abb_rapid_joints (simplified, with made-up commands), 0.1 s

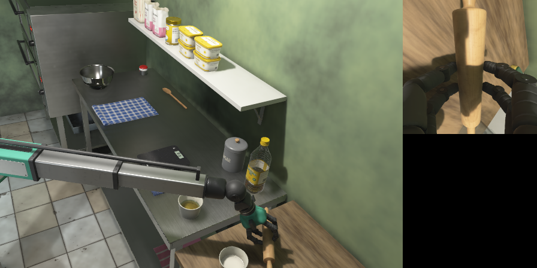R joints -8 255 268 0 -54 0, 1188 155 77, 59 8 -81, 80 11 59, 33, tips 19 -24 146, 18 25 146, -18 25 146, -18 -24 146. Torso joints 845. Camera 1059 -688 1039, -15 81 -56, 97 24 9
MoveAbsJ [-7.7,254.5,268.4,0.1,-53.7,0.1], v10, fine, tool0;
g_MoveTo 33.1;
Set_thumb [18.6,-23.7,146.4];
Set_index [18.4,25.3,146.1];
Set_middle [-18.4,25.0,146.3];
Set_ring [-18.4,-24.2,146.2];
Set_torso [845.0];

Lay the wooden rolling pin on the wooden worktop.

MoveAbsJ [-7.7,276.8,290.5,-0.2,-65.0,0.2], v1000, fine, tool0;
g_MoveTo 18.5;
Set_thumb [18.5,-5.7,139.7];
Set_index [18.4,0.3,137.1];
Set_middle [-18.4,-0.1,137.3];
Set_ring [-18.4,0.3,137.4];
Set_torso [845.8];
